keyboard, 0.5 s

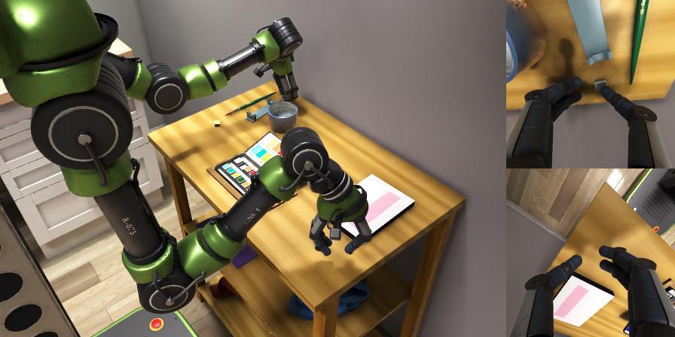R 124 709 589, 0 100 0, -98 0 21, 25, tips 0 -21 145, 12 21 147, -12 20 147. L 55 738 1211, 14 99 6, -40 0 92, 27, tips 0 24 146, 12 -21 147, -12 -20 147. Base. Camera 771, -4 65 76, 100 6 0

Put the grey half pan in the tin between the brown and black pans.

L> a7 f5 w10 k3 q2 j6 x2 thumb 0 -1 -1
